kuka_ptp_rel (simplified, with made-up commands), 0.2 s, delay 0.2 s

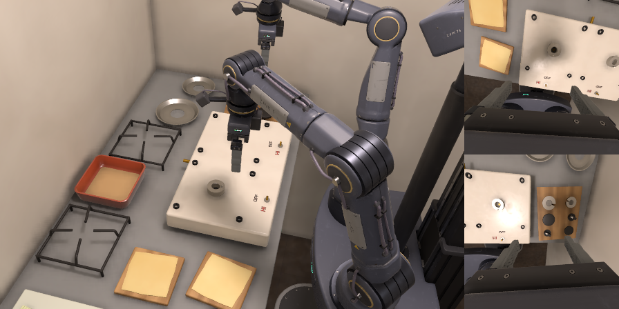R joints 15 3 6 74 -26 98 -17, 376 -417 285, 0 -10 -99, 5 -99 10, 84. L joints -44 28 -1 71 -14 95 44, 400 -20 261, 0 0 -100, 0 -100 0, 110. Torso joints 452. Base. Camera 331 791 1008, 8 -72 -68, -99 -14 3

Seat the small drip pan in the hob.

R: PTP_REL {A1 -0.16, A2 5.65, A3 -1.00, A4 1.53, A5 -6.74, A6 -9.18, A7 1.23}
R: GRIP(22.8)
L: PTP_REL {A1 5.87, A2 -0.71, A3 -1.72, A4 0.34, A5 -0.69, A6 -1.81, A7 -7.23}
